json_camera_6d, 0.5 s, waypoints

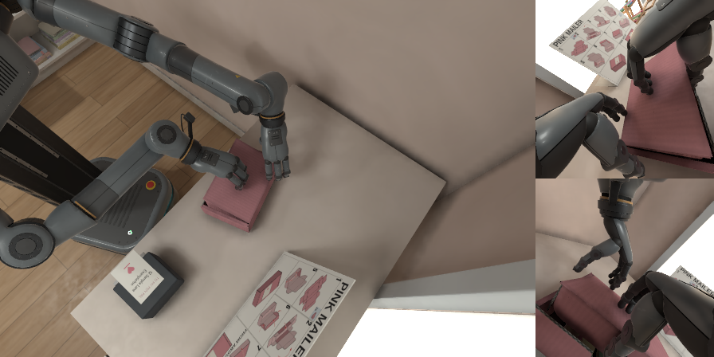R -87 -7 839, 29 45 84, 90 16 -40, 54, tips 16 -9 122, 25 62 125, 6 63 124, -14 63 121. L 5 -52 873, -2 29 96, -21 -94 28, 82, tips 17 3 124, 28 -95 125, 6 -96 125, -17 -96 121. Base. Camera 878, 1 -38 -92
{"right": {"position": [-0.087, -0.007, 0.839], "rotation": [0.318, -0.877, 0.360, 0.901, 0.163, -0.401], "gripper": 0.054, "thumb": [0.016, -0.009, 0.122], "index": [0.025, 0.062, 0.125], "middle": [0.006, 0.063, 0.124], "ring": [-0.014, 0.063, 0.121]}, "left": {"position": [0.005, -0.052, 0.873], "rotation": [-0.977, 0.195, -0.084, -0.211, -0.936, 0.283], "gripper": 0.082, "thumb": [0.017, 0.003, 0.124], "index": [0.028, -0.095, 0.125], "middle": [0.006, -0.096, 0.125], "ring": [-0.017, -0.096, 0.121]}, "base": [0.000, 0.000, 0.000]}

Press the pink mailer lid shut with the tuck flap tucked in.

{"right": {"position": [-0.090, -0.005, 0.846], "rotation": [0.319, -0.876, 0.362, 0.919, 0.194, -0.342], "gripper": 0.041, "thumb": [0.015, -0.002, 0.124], "index": [0.024, 0.054, 0.123], "middle": [0.006, 0.062, 0.125], "ring": [-0.014, 0.064, 0.122]}, "left": {"position": [0.003, -0.050, 0.884], "rotation": [-0.978, 0.187, -0.087, -0.204, -0.945, 0.256], "gripper": 0.080, "thumb": [0.017, 0.002, 0.124], "index": [0.028, -0.091, 0.126], "middle": [0.006, -0.096, 0.125], "ring": [-0.017, -0.096, 0.121]}, "base": [0.000, 0.000, 0.000]}
